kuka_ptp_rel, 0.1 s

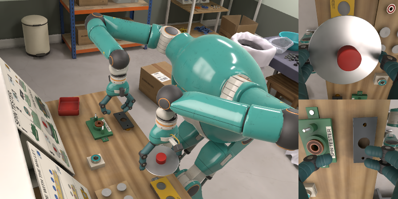R joints 123 58 -78 123 97 -86 -89, 412 -72 70, 1 0 -100, -100 -2 -1, 50, tips 0 -34 131, 12 33 132, -12 33 132. L joints 149 97 -106 128 -72 83 58, 414 273 128, 0 0 -100, 100 0 0, 93, tips 0 58 146, 12 -54 147, -12 -50 147. Torso joints 292. Base. Camera 804 803 797, -43 -70 -56, -88 46 10

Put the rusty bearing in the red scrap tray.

R: PTP_REL {A1 -0.39, A2 -0.84, A3 0.02, A4 -4.36, A5 -0.35, A6 -0.42, A7 -3.58}
R: GRIP(50.6)
L: GRIP(77.9)
